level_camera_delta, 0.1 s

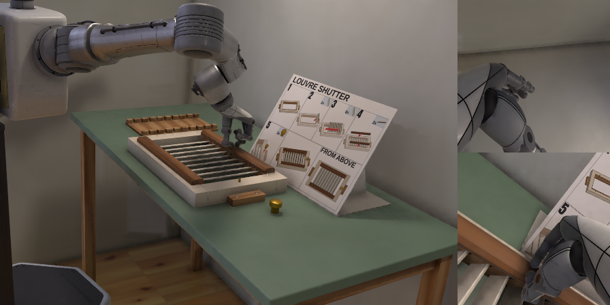R 59 518 1532, 0 100 1, 86 -1 52, 0, tips 18 38 122, 19 61 123, 7 47 80, -11 44 71. L -401 277 2049, 81 -56 -19, -28 -8 -96, 104, tips 9 10 133, 25 -112 135, 6 -113 135, -11 -113 131. Base. Camera 577, 3 33 94, 100 -8 0

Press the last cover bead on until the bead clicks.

R498517500499500501501t501511496i502489496m500500497r500500497 L501501500500500500500 B500500500
